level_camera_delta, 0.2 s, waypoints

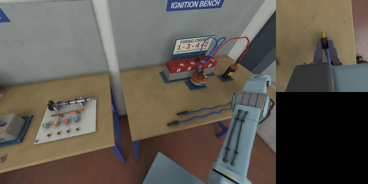R 786 598 469, 54 84 12, 19 2 -98, 15. Base. Camera 631, 0 76 65, 100 0 0

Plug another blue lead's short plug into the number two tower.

R490454505512507508485 B500500500
